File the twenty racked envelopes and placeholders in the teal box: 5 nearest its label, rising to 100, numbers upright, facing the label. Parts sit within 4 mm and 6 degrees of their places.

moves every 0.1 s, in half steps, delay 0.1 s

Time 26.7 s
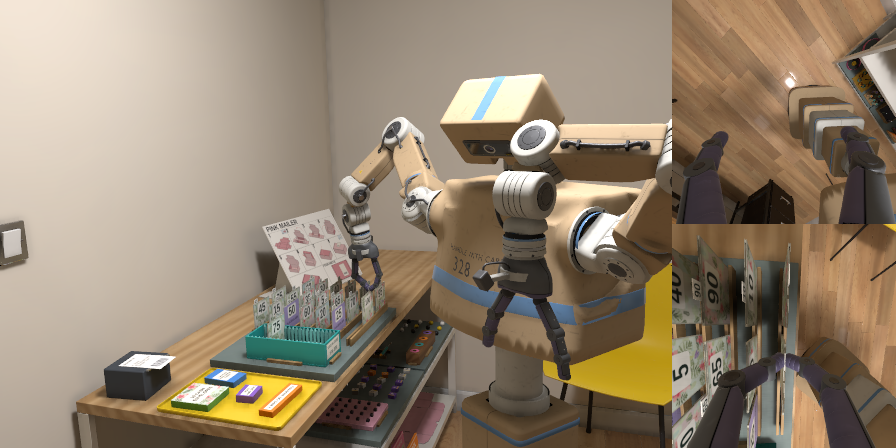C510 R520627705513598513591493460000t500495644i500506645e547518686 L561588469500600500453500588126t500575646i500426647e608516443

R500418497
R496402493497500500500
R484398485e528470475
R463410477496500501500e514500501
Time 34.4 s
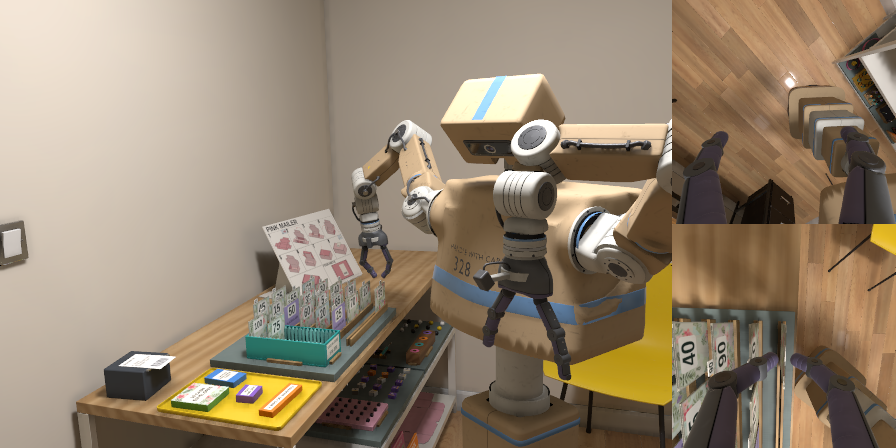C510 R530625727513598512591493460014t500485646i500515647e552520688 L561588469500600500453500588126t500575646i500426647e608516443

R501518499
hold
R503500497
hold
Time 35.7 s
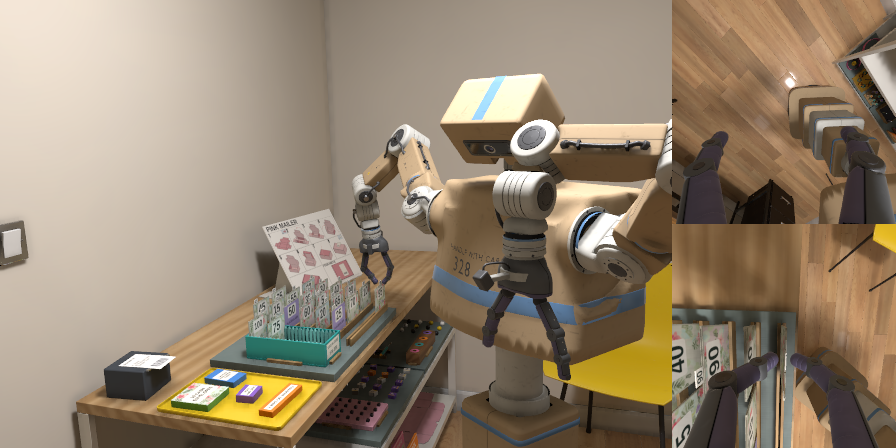C510 R530629727513598513591493460012t500486646i500514647e551523689 L561588469500600500453500588126t500575646i500426647e608516443

R503496500t500506500i500494500
Rt500506500i500494500
Rt500504498i500494497
Rt500513493i500480489
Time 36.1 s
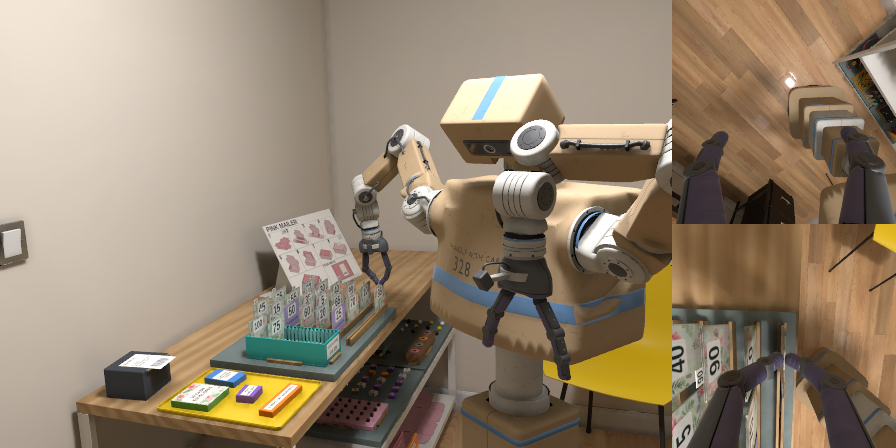C510 R529629727513598513591493460000t500492647i500508648e551523690 L561588469500600500453500588126t500575646i500426647e608516443

Rt500521487i500468479
R503486500t500525484i500465475
R501472499t500524485
R503448497
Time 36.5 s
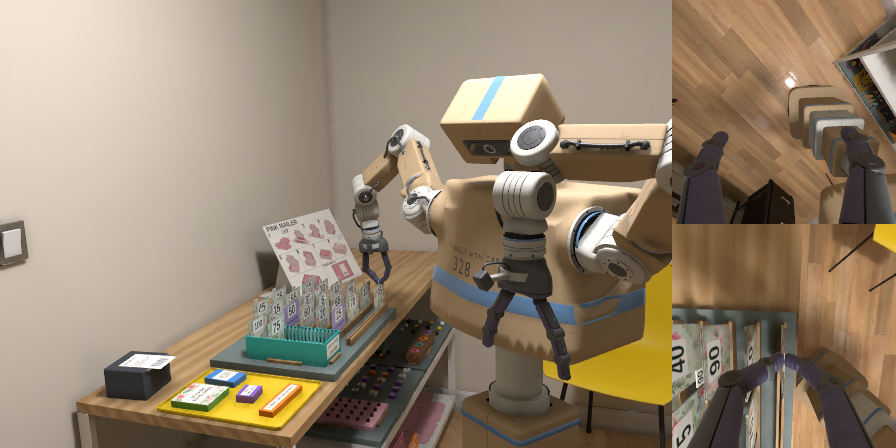C510 R529629727513598513591493460000t500494645i500505646e551523689 L561588469500600500453500588126t500575646i500426647e608516443

R502424496
R492408485
R476404470499500501500
R461412454496500501500
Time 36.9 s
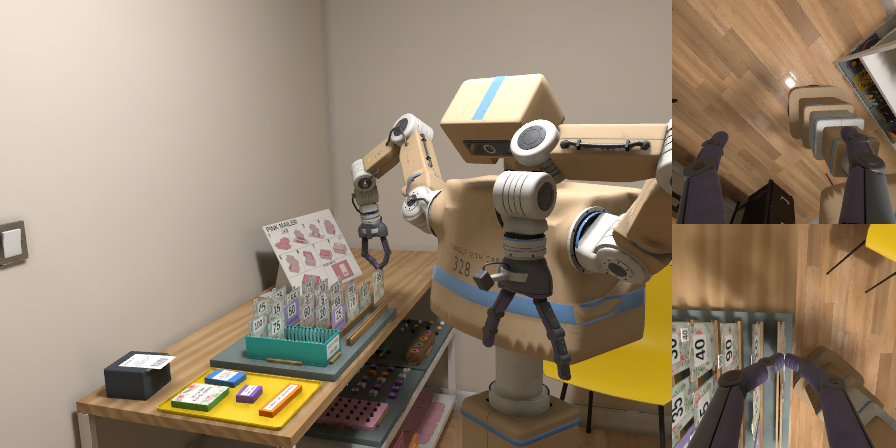C510 R529615726513598513591493460000t500494645i500505646e553514684 L561588469500600500453500588126t500575646i500426647e608516443

R446426441496500501500
R433446434496500501500e481484485
R418468434496500501500e474510510
R411484440493500501500e458524519
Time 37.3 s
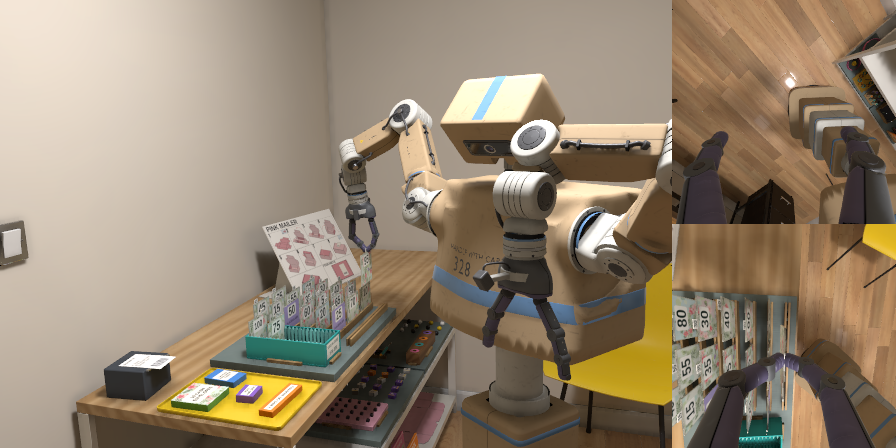C510 R518599715512598512591493460000t500494645i500505646e550506677 L561588469500600500453500588126t500575646i500426647e608516443

R408494443493500501500
R405498443494500503500
R404498441
R408498443497500503500
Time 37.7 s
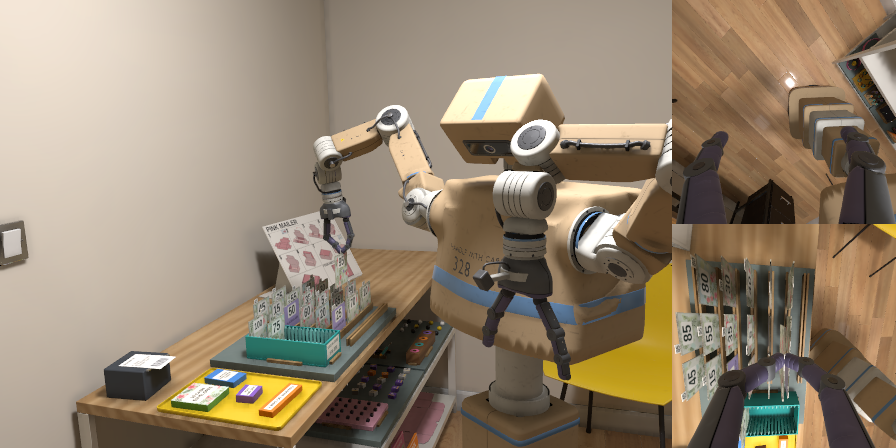C510 R498598703512599509592493461000t500494645i500505646e539510679 L561588469500600500453500588126t500575646i500426647e609516443

R408498443494500503500
R408498443
R407498444496500504500
R405496443
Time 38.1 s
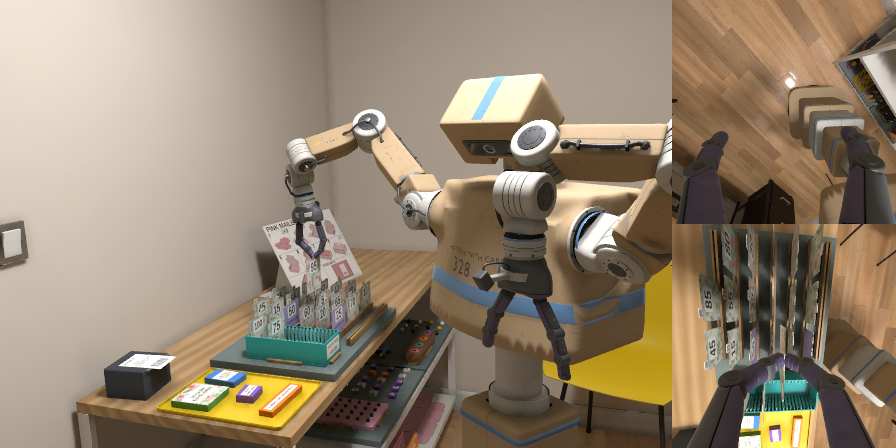C510 R478598692511599506592492461000t500494645i500505646e522512674 L561588469500600500453500588126t500575646i500426647e609516443

R405496443496500504500
R415496448
R430496458
R451496469
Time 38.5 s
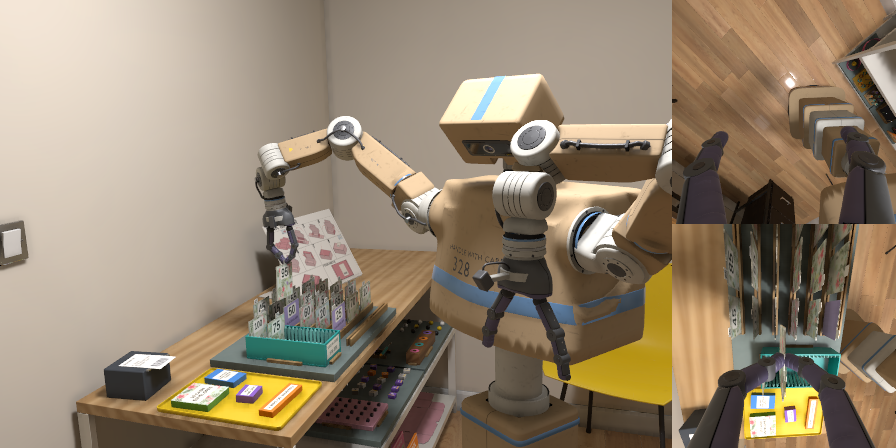C510 R458598680510599504592492461000t500494645i500505646e506515663 L561588469500600500453500588126t500575646i500426647e609516443

R471496483
R486496491
hold
R500494497
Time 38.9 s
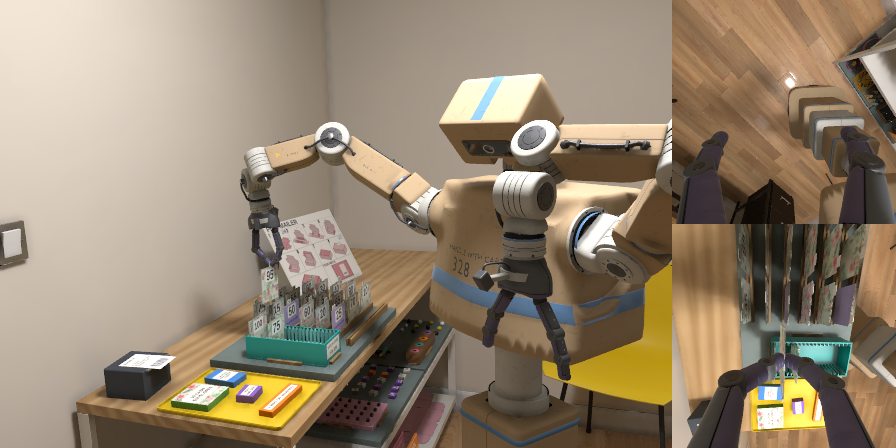C510 R450598676510599504592492461000t500494645i500505646e499518656 L561588469500600500453500588126t500575646i500426647e609516443

hold
R503496500
hold
hold
hold
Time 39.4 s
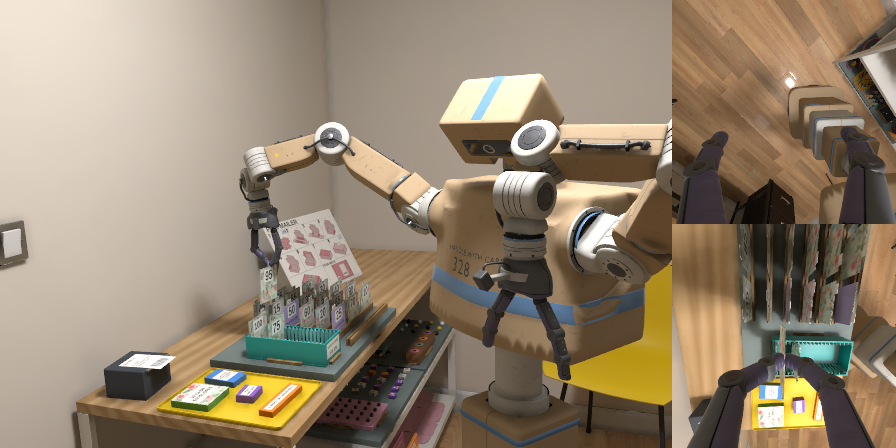C510 R450598676509599504592493461000t500494645i500505646e499518656 L561588469500600500453500588126t500575646i500426647e609516443

hold
hold
R504496499
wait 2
R498504483493500501500
R493514466487500504500
R488532454488500505500
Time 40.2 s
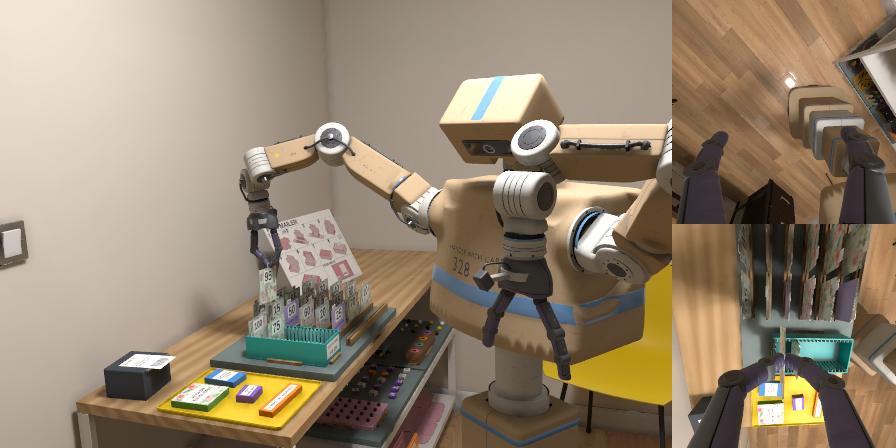C510 R449599674509600501592492461000t500494645i500505646e499518656 L561588469500600500453500588126t500575646i500426647e609516443

R486546451491500505500
R486554461
R493552474
R498540489499500501500
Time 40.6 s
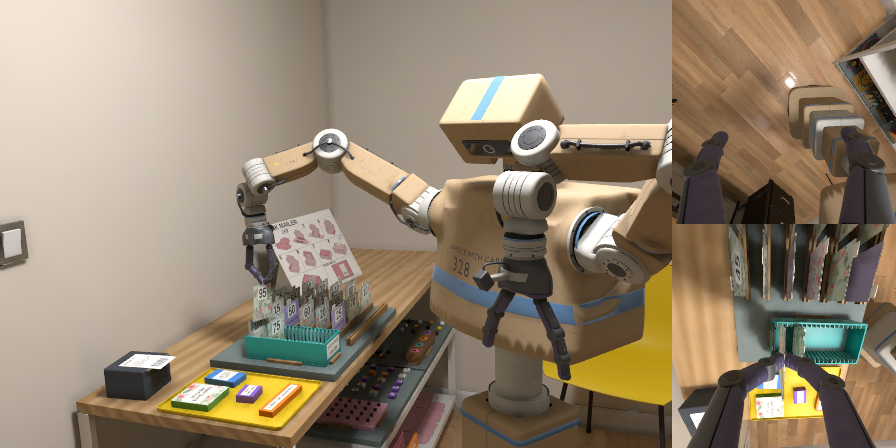C510 R446609665507600496592492461000t500494645i500505646e497522659 L561588469500600500453500588126t500575646i500426647e609516443

R503526497
R504516502503500500500
R504508499509500498500
R499506490514500495500
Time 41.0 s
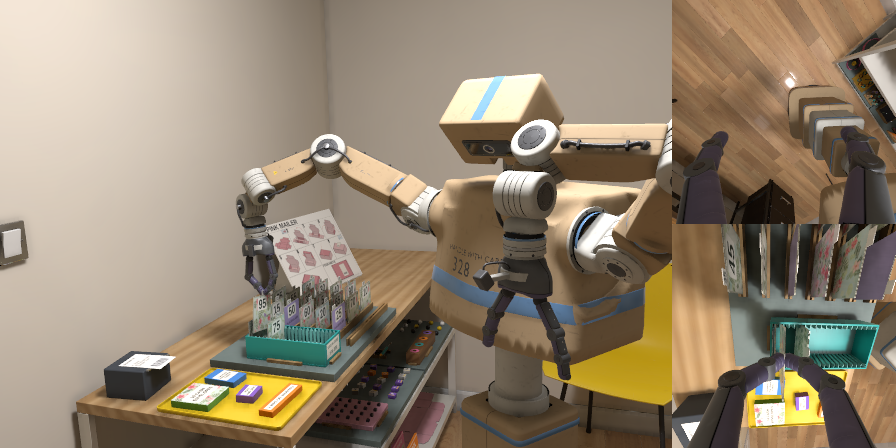C510 R446615664507600497592492461000t500494645i500505646e496526660 L561588469500600500453500588126t500575646i500426647e609516443

R497508481517500492500
R494518478520500493500
R494530478516500494500
R498542486510500496500
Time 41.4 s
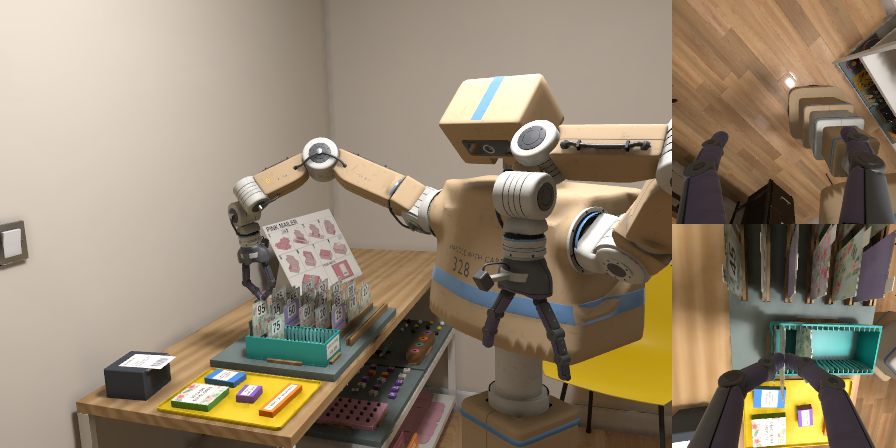C510 R444618661513599510592492460000t500494645i500505646e491527652 L561588469500600500453500588126t500575646i500426647e609516443

R502544493
R506534500
R504524502
hold
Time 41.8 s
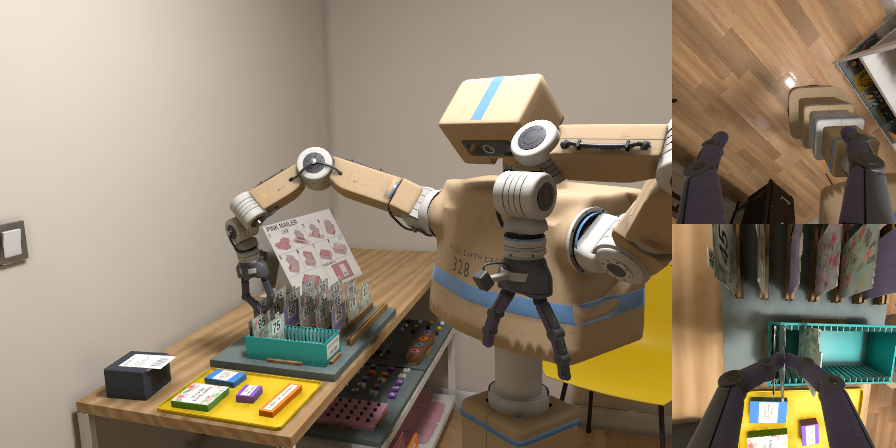C510 R444627660514598512591492460000t500494645i500505646e487532648 L561588469500600500453500588126t500575646i500426647e609516443

R503500500499500501500
hold
hold
Rt500518490i500472483
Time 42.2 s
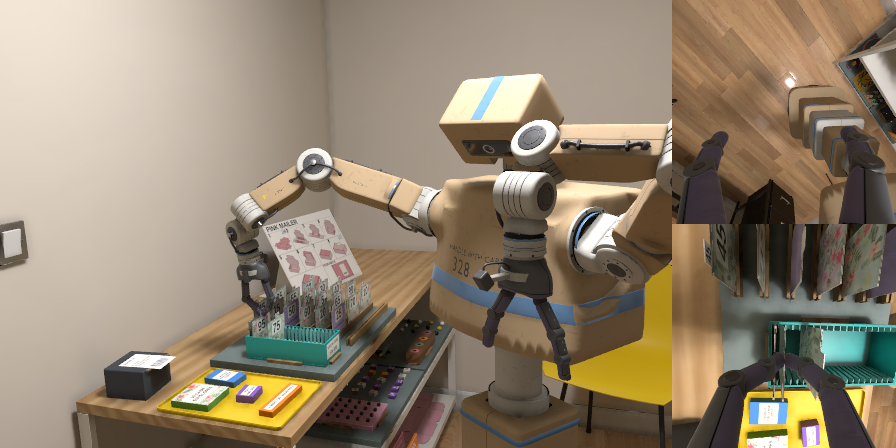C510 R444628660514598512591492460000t500494645i500505646e487533649 L561588469500600500453500588126t500575646i500426647e609516443

R503494500t500506497i500490495
R503486500t500499500i500501500
R506474500t500497500i500503500
R520456501t500495500i500504500
R539446505t500492500i500508500
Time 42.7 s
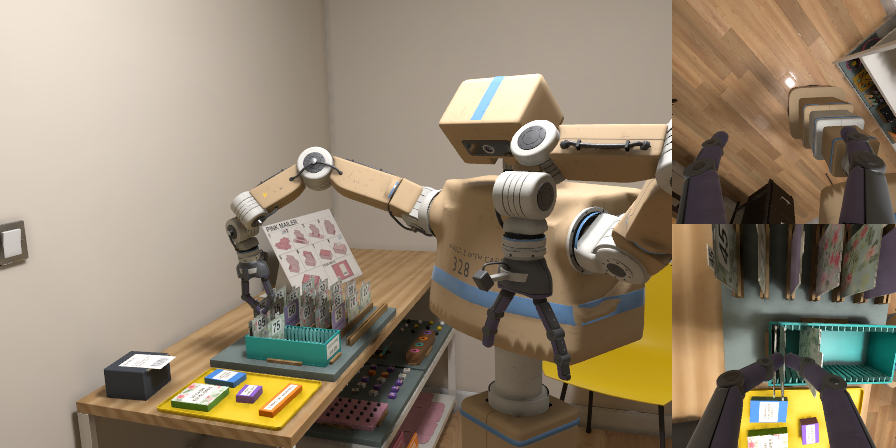C510 R444626660514598512591492460000t500492645i500508646e488532649 L561588469501600500453500588126t500575646i500426647e609516443

R572460514501500499500
R597482521501500499500i500505500
R609496523
R609500523
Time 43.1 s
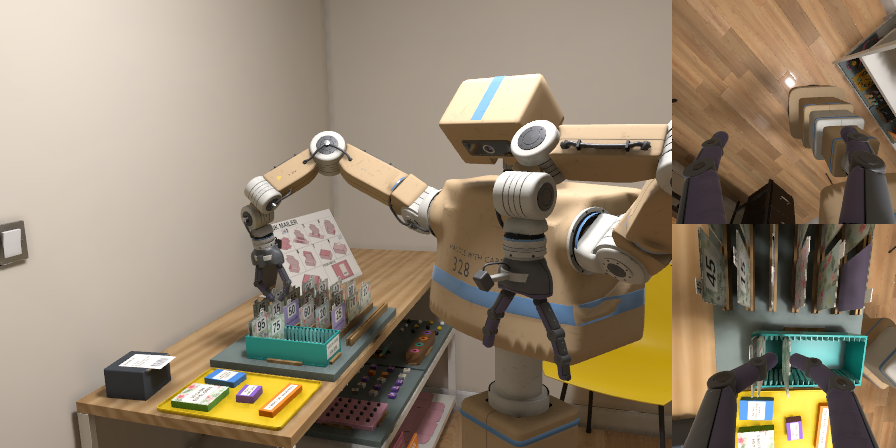C510 R457619663513598512591493460014t500484645i500515646e498523660 L561588469501600500453500588126t500575646i500426647e609516443

R609500520
R609500520t500500501
R608510521503500497500
R597522518
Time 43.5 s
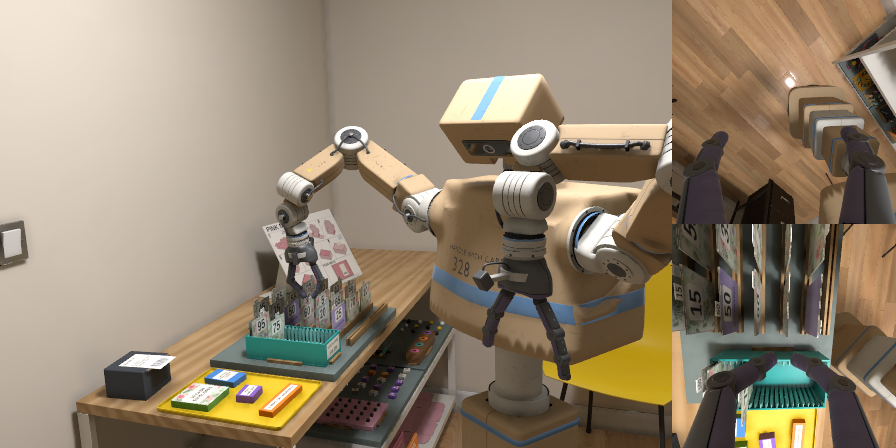C510 R479619667512598512592493461015t500484646i500515646e513522676 L561588469501600500453500588126t500575646i500426647e609516443

R567534512
R529540506
R510534502
R503518500
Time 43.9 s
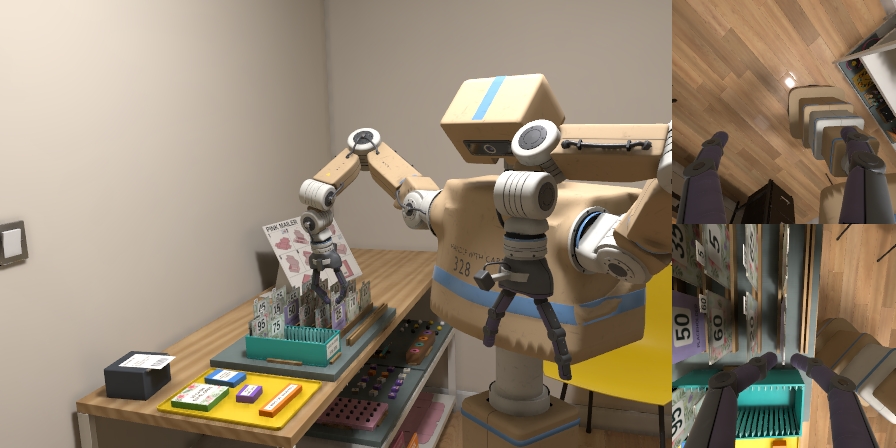C510 R492626669513598513592493461015t500484646i500515646e520525682 L562588469500600500453500588126t500575646i500426647e609516443

R503504500
hold
hold
hold
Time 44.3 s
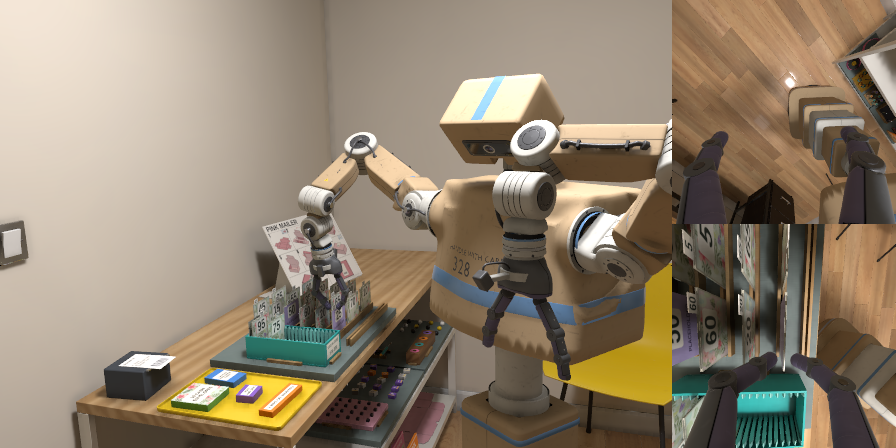C510 R492629669514598513591492460015t500484646i500515646e519527683 L561588469500600500453500588126t500575646i500426647e609516443

hold
hold
R501498499
R500498500
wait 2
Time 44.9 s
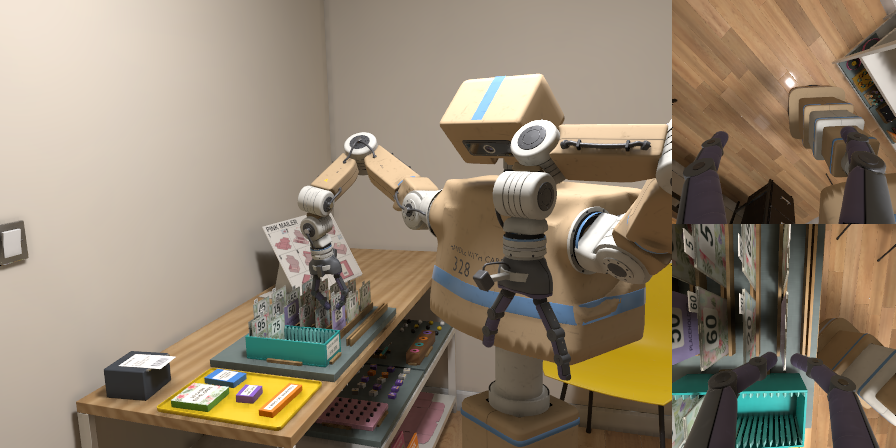C510 R492629669514598513591492460015t500484646i500515646e519527683 L561588469500600500453500588126t500575646i500426647e609516443

hold
Rt500506500i500496501
hold
Rt500506500i500495500
Rt500506500i500494500
Rt500506500i500494500
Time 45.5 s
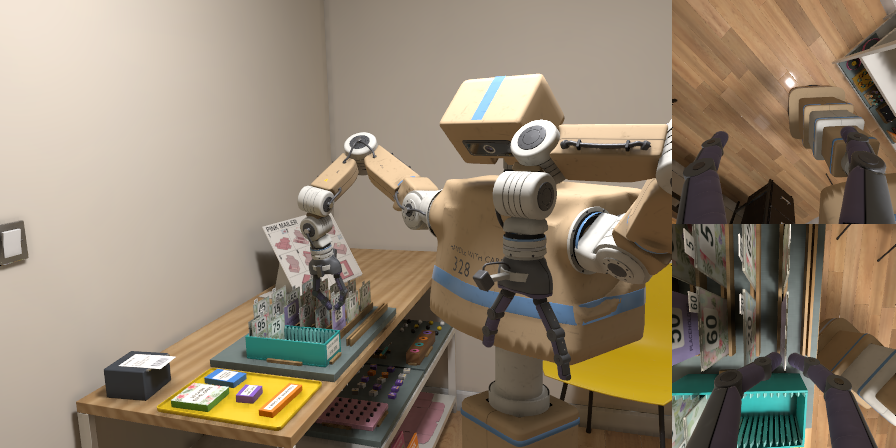C510 R492629669514598513591492460005t500490646i500512647e519527683 L561588469500600500453500588126t500575646i500426647e609516443

Ri500494500
Rt500505497i500492496
R503496500t500514491i500478487
R503486500t500523485i500467477
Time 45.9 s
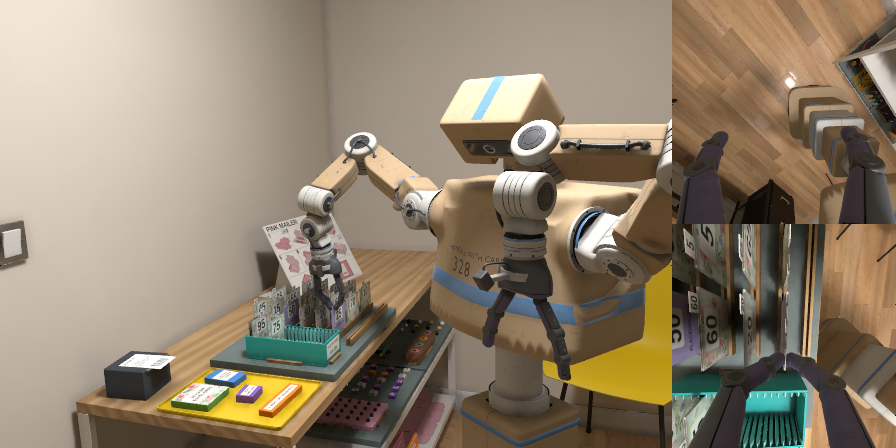C510 R492629669514598513591492460000t500494647i500508648e519527683 L561588469500600500453500588126t500575646i500426647e609516443

R504472499t500525484i500465475
R503450497t500524485
R501424499
R499406493496502501500
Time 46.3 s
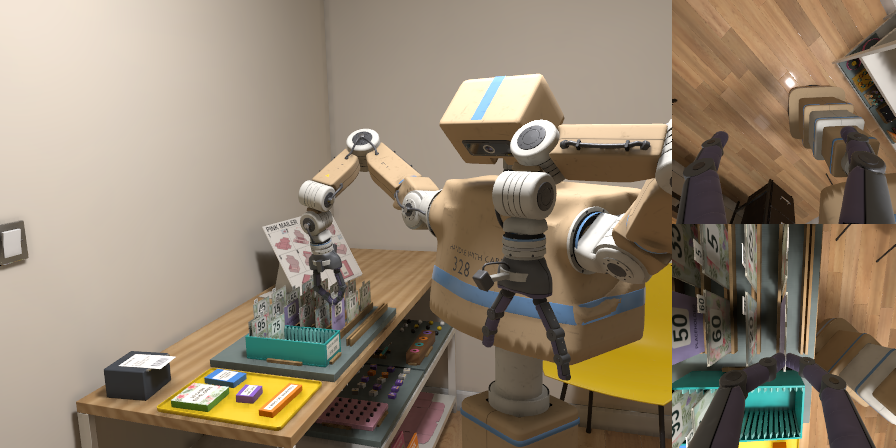C510 R492624669514598513592493460000t500496645i500506646e521523682 L561588469501600500453500588126t500575646i500426647e609516443

R494396484491502502500
R485400468488500505500
R472414448486500505500
R465440437487500504500
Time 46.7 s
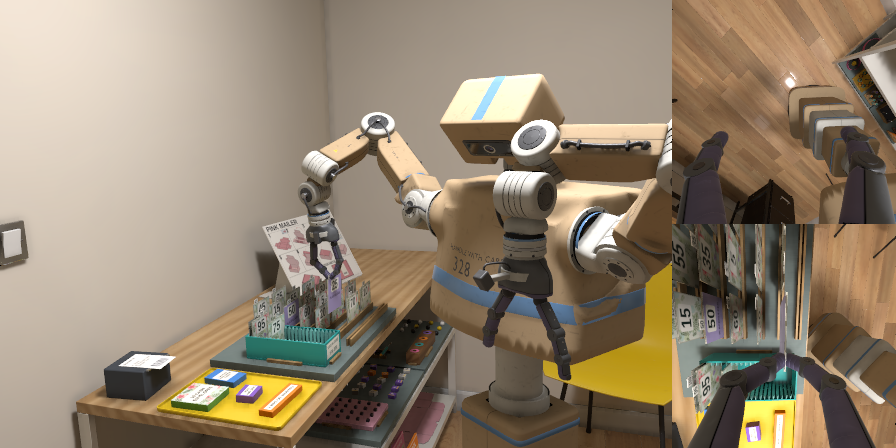C510 R490604666511599509591493460000t500496645i500506646e529513678 L561588469500600500453500588126t500575646i500426647e609516443

R466470439
R474490451
R485496468
R494496484
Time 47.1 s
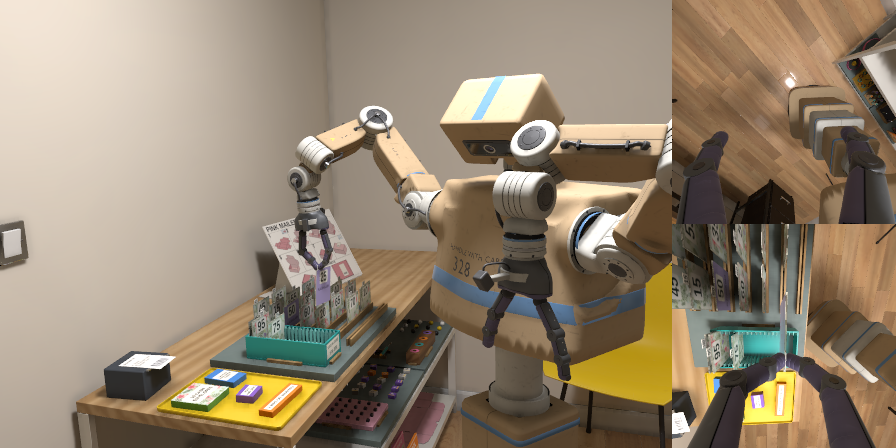C510 R483597654510599504592493460000t500496645i500506646e525509673 L561588469501600500453500588126t500575646i500426647e609516443

R499498493
hold
R501498499
hold
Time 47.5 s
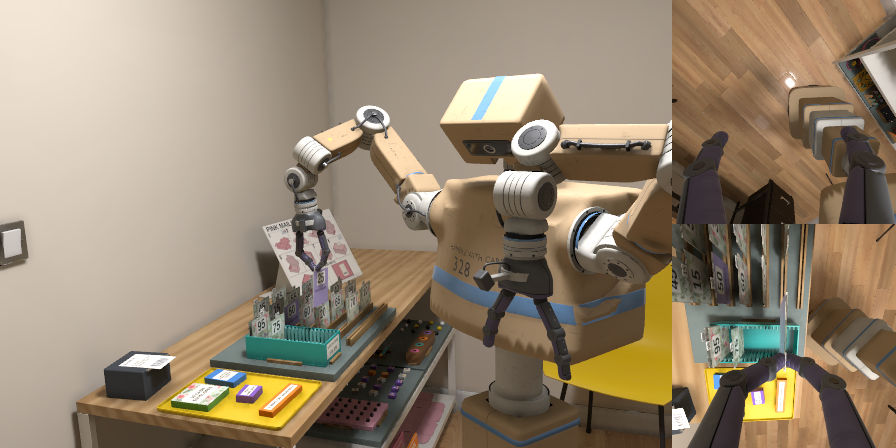C510 R482597652510599503592492460000t500496645i500506646e523509672 L561588469500600500453500588126t500575646i500426647e609516443

hold
hold
R495502483497500500500
R486510467493500498500
R483528454492500500500
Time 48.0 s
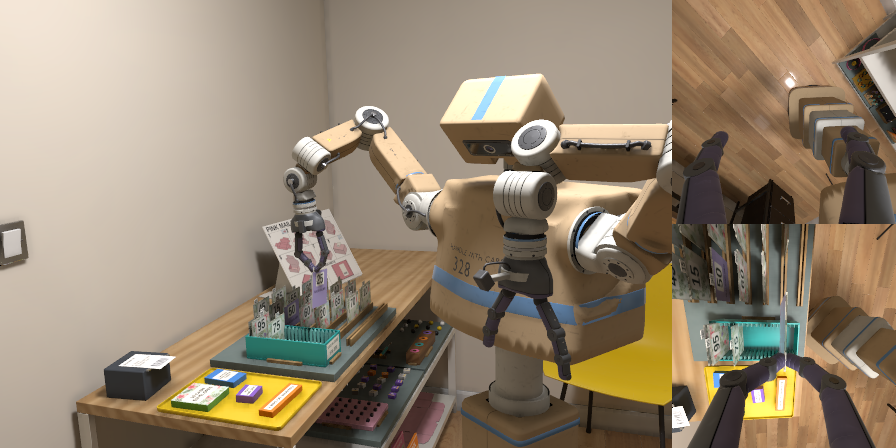C510 R481597649510600502592492461000t500496645i500506646e523509671 L562588469500600500453500588126t500575646i500426647e609516443

R483544454493500501500
R486554461
R493552477
R499540487
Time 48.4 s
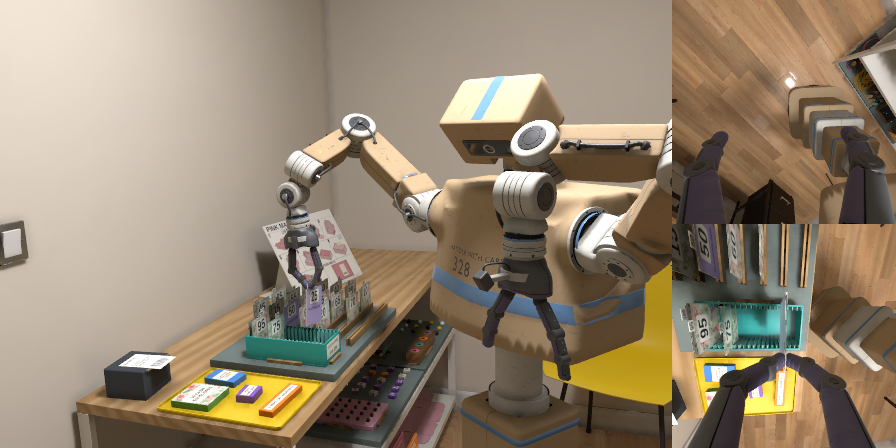C510 R477607641510599498591490461000t500496645i500506646e514514670 L561588469500600500453500588126t500575646i500426647e609516443

R503528497500500503500
R504518502503500500500
R503512500507500499500
R498512491514500495500
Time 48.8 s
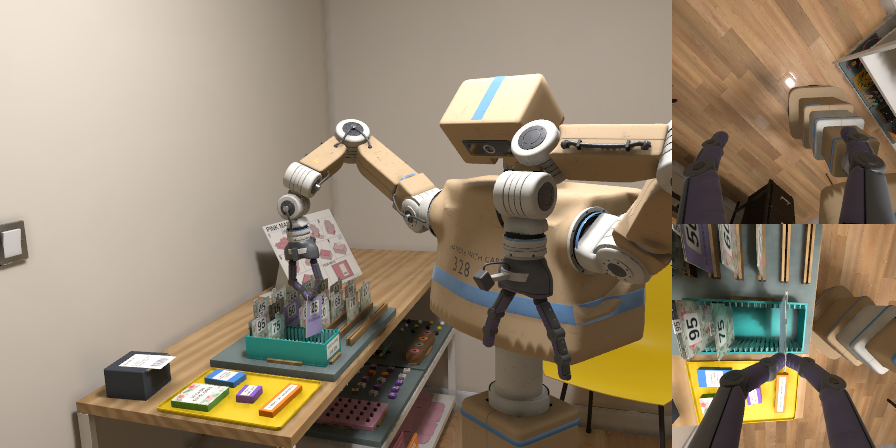C510 R477613640510599500591490461000t500496645i500506646e510517670 L561588469500600500453500588126t500575646i500426647e609516443

R494516481519500494500
R493528477520500493500
R494538478516500494500
R499544487
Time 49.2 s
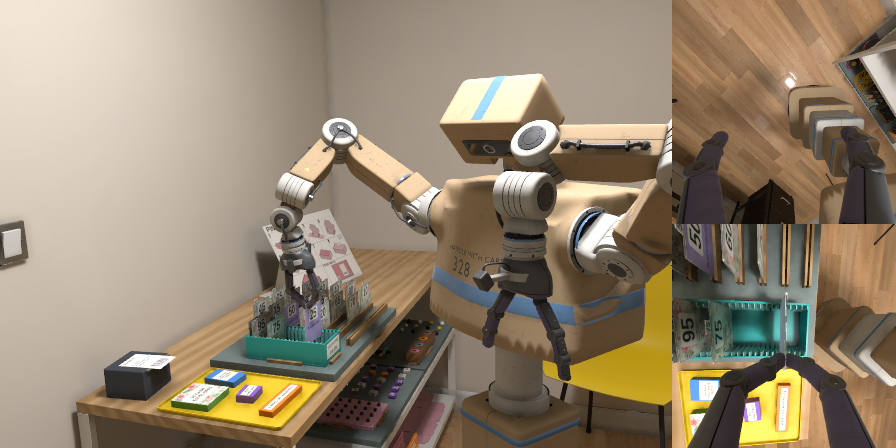C510 R475618637515598512591491460000t500496645i500506646e502516658 L561588469500600500453500588126t500575646i500426647e609516443

R502544496
R504534502
R501524501
hold
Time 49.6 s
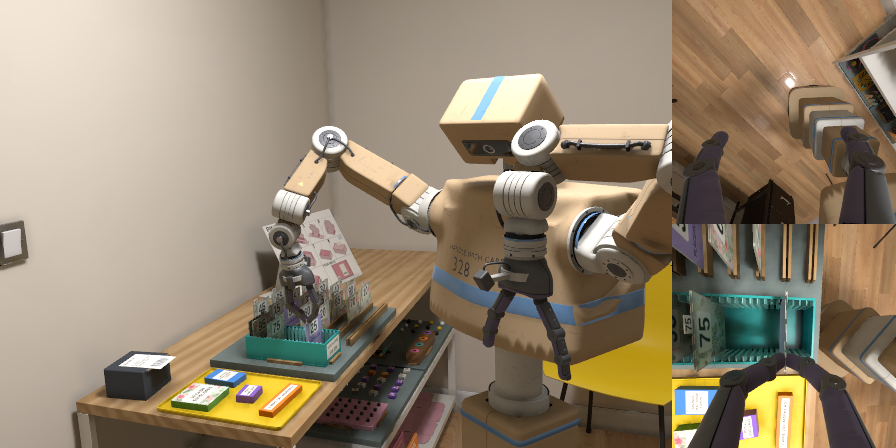C510 R475627636517598514591491459000t500496645i500506646e496521654 L561588469500600500453500588126t500575646i500426647e609516443

R503502500
hold
hold
R503494500t500518490i500472483
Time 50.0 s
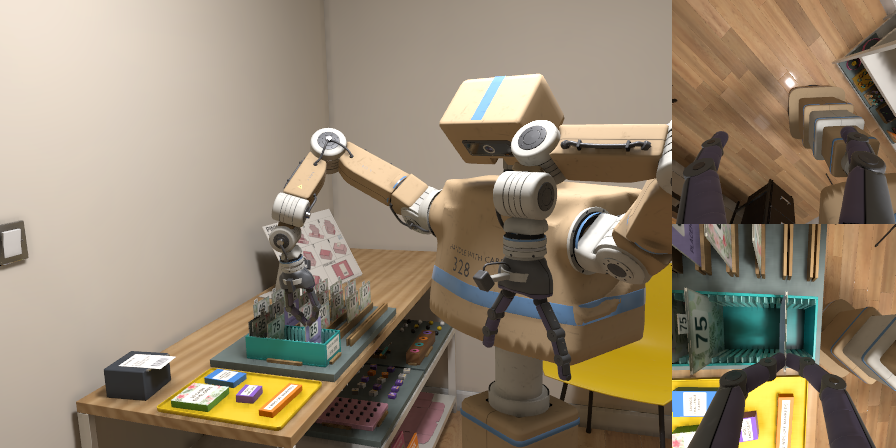C510 R475628636516598514591491459000t500496645i500506646e495522654 L561588469500600500453500588126t500575646i500426647e609516443

R503492500t500506497i500490495
R503486500t500499500i500501500
R503476503t500497500i500503500
R509458516t500495500i500504500
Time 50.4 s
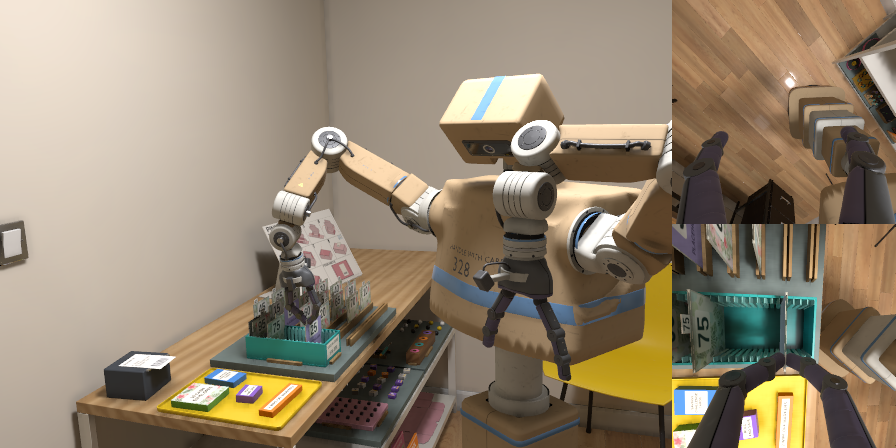C510 R475626636516598514591491459000t500494645i500508647e495521654 L561588469500600500453500588126t500575646i500426647e609516443

R518448535t500491500i500507500
R531460564i500506500
R541482587501500501500i500504500
R546496599i500501500
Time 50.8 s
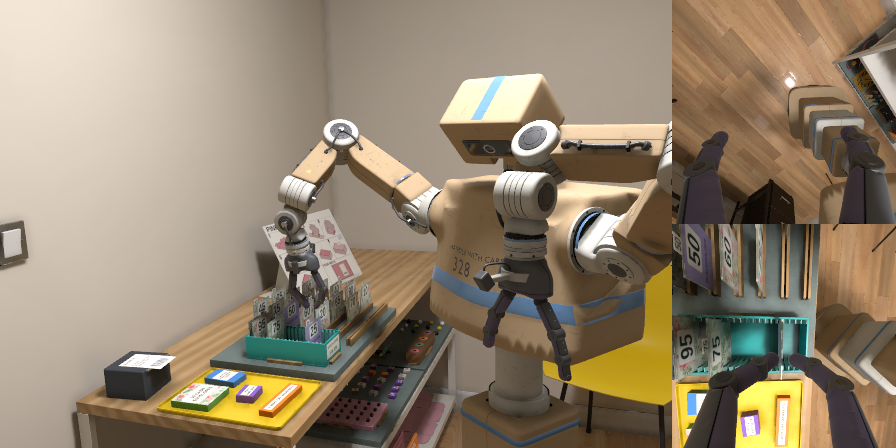C510 R479619645516598514591491459013t500485645i500514646e503517661 L562588469500600500453500588126t500575646i500426647e609516443

R547498600
R546498599500500500500
R547498600e566496543
R547498600e564486529
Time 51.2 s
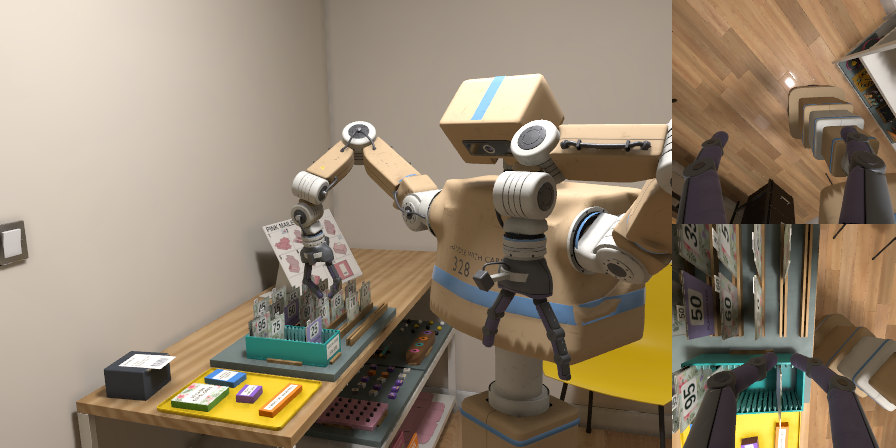C510 R488619665515598512591491460014t500484645i500515646e516519676 L561588469500600500453500588126t500575646i500426647e609516443

R549498602503498500500
R549498599
R549500599501500501500
R545508597
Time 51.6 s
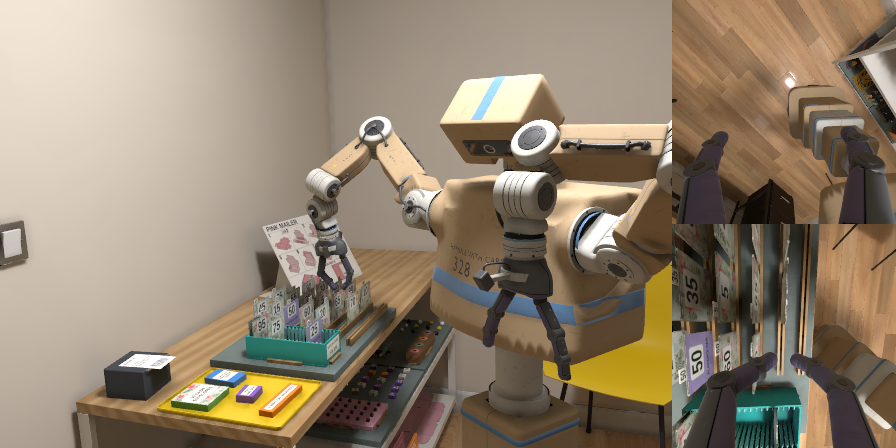C510 R498619686515598513591491460014t500484645i500515646e530517681 L561588469500600500453500588126t500575646i500426647e609516443

R540518586
R528532555
R514540525
R505532506
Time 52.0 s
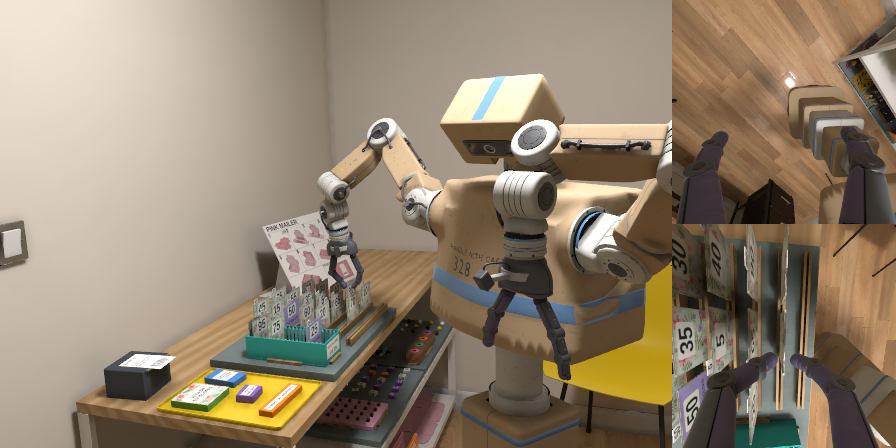C510 R505625700514598512591492460014t500484645i500515646e536518684 L561588469500600500453500588126t500575646i500426647e609516443

R503518500
hold
hold
hold
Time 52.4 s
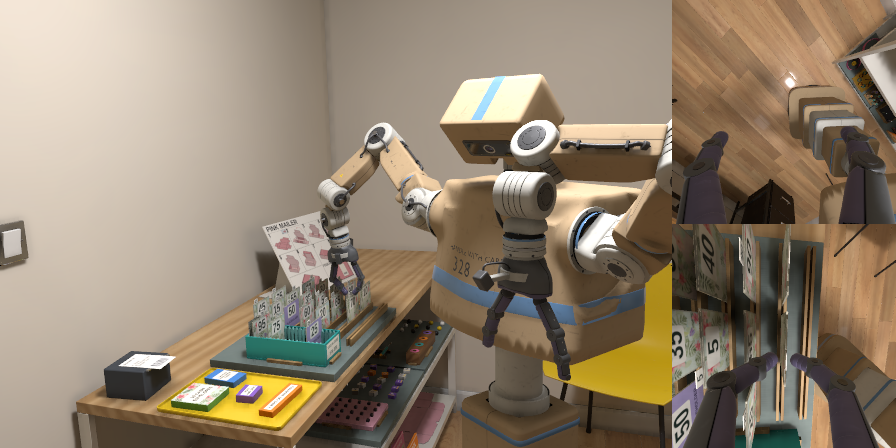C510 R505629701514598513591492460014t500484645i500515646e534521686 L561588469500600500453500588126t500575646i500426647e609516443

hold
R501498499t500504500i500496500
hold
Ri500495500
Rt500504500i500495500
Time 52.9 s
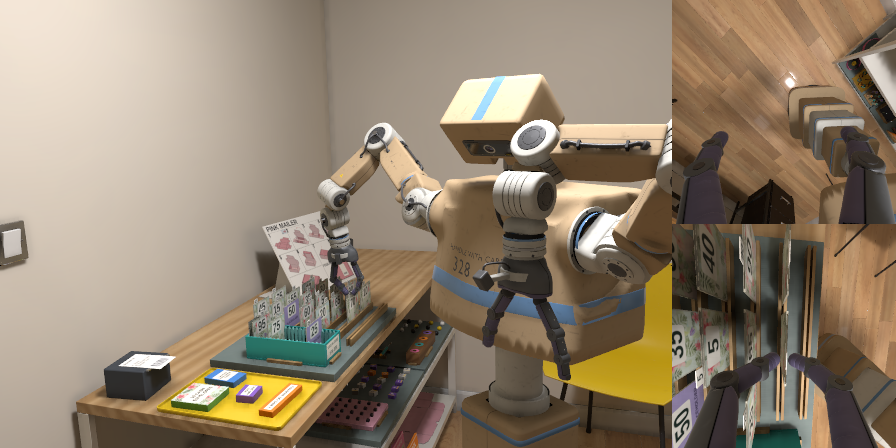C510 R505629701514598513591492460008t500488645i500512646e534521686 L561588469500600500453500588126t500575646i500426647e609516443

Ri500495500
Rt500504501i500495500
Rt500504501i500495500
Rt500502500i500499500
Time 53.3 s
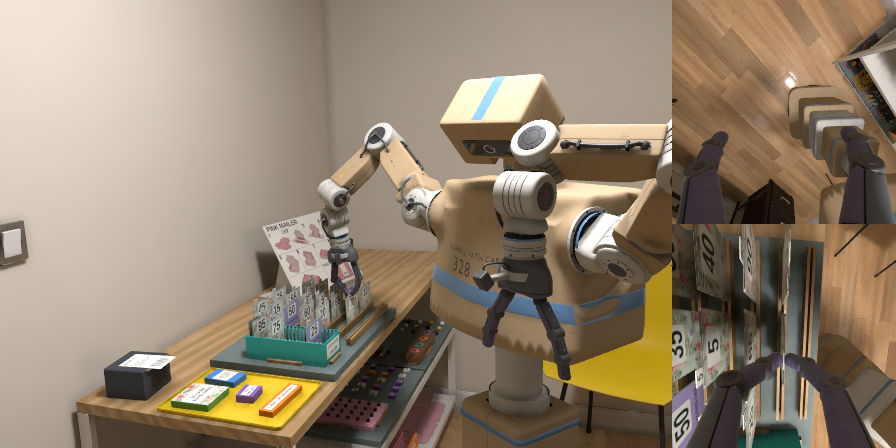C510 R505629701514598513591492460000t500491646i500507647e534521686 L561588469500600500453500588126t500575646i500426647e609516443

Rt500508495i500486493
Rt500517489i500473483
Rt500524484i500464474
Rt500523486i500466476
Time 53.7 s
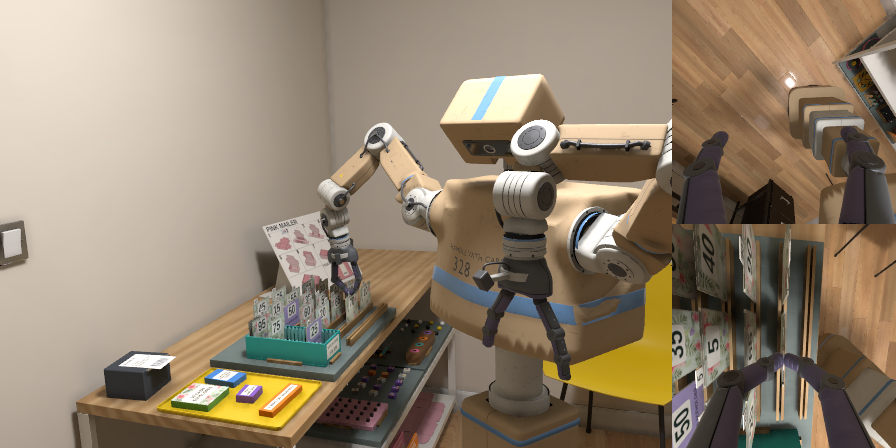C510 R505629701514598513591492460000t500494645i500505646e534521686 L561588469500600500453500588126t500575646i500426647e609516443

hold
R503494500501500501500
R503486500
R501474499
R501452499
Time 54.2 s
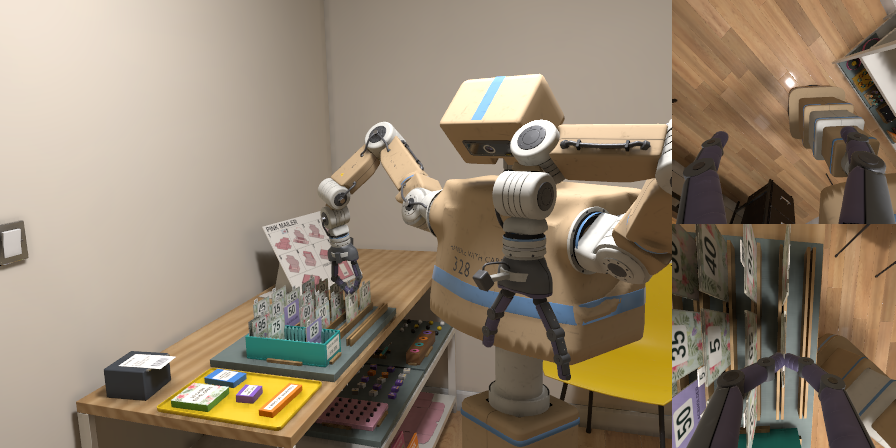C510 R505628701514598514591493460000t500494644i500505646e535520686 L561588469500600500453500588126t500575646i500426647e609516443

R503428497
R494414484499500501500
R478414463496500501500
R462426446494500503500e498480483
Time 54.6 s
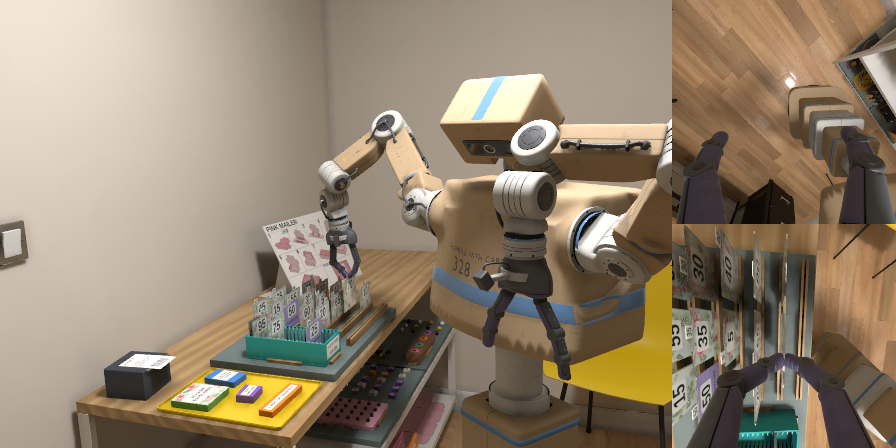C510 R504613699513598513591493460000t500494644i500505646e539513681 L561588469500600500453500588126t500575646i500426647e609516443

R448442431493500501500e481494491
R443456425493500501500
R440460422493500501500
R437466425494500503500
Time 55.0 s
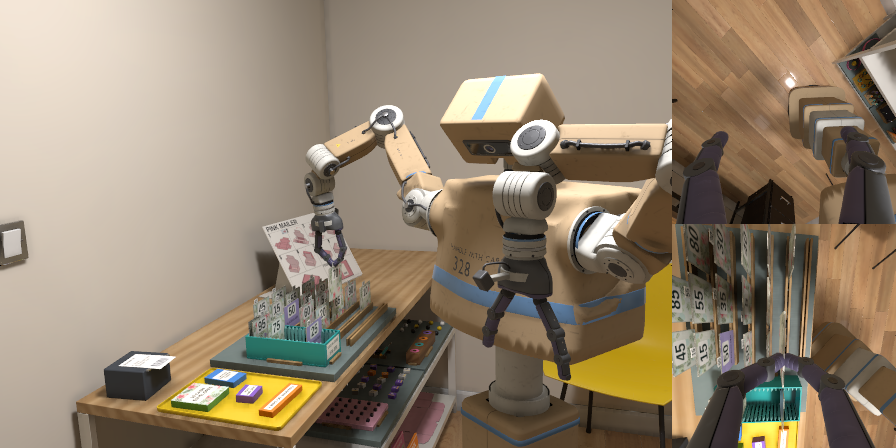C510 R493602685512599510592493460000t500494644i500505646e536510678 L561588469500600500453500588126t500575646i500426647e608516443

R429472430494500503500
R419480441493500504500
R409488453493500504500
R413496463494500503500
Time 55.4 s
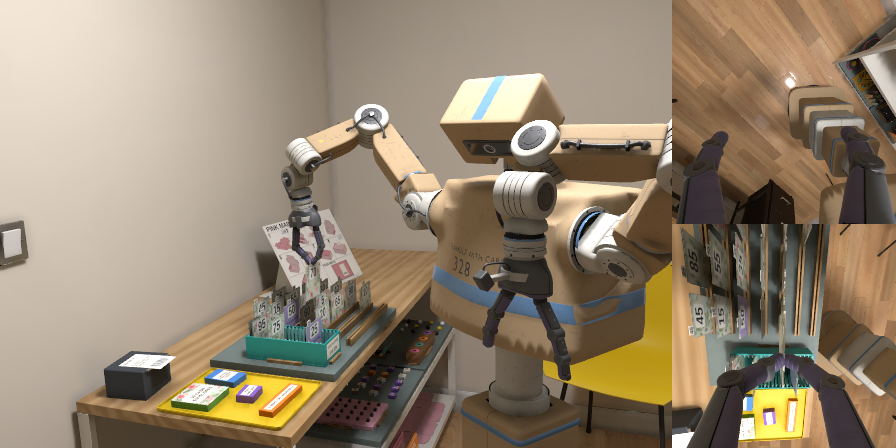C510 R476597671510599506592493461000t500494644i500505646e524508671 L561588469500600500453500588126t500575646i500426647e609516443

R429498472
R453498481
R472496490
R486496494
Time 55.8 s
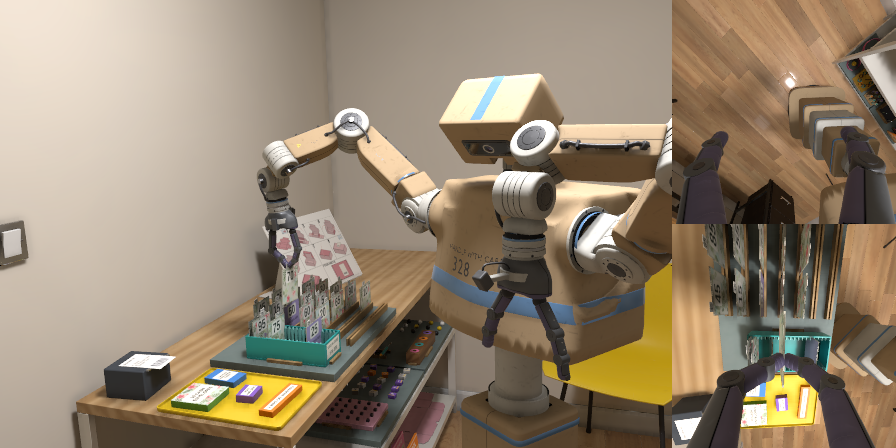C510 R463597666510599504592492461000t500494644i500505646e511510663 L561588469500600500453500588126t500575646i500426647e609516443

R494496497
hold
hold
hold
hold
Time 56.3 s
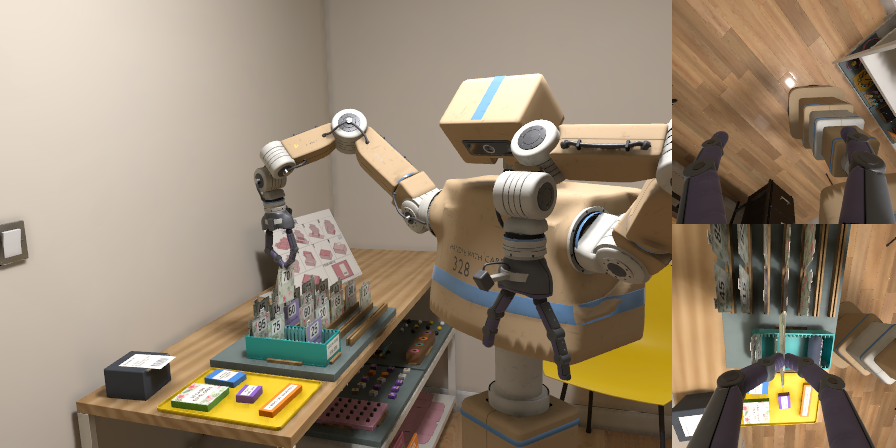C510 R461597666509599504592493461000t500494644i500505646e509511661 L561588469500600500453500588126t500575646i500426647e609516443

R497504484496500501500
R492514467490500501500
R485532454490500501500
R483546451491502502500
